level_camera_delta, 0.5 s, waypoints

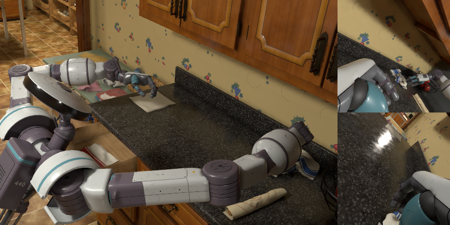R 512 969 1408, 19 97 16, -45 -6 89, 50, tips 22 23 153, 30 93 155, 6 93 155. L -54 828 1723, 36 28 -89, -93 0 -38, 24, tips 21 -36 153, 30 -81 154, 6 -80 154. Base. Camera 1957, 3 47 88, 100 -6 0

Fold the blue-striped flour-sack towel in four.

R515544499500481499501t500500500i500500500m500500500 L500500500500500500501t500500500i499500500m500500500 B500500500
